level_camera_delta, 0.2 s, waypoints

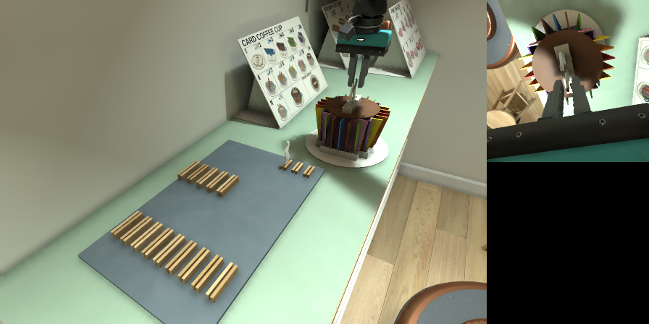R 273 272 724, 0 100 0, -84 0 54, 14. Camera 462, -3 57 82, 100 5 0

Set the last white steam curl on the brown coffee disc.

R489464494500500500501
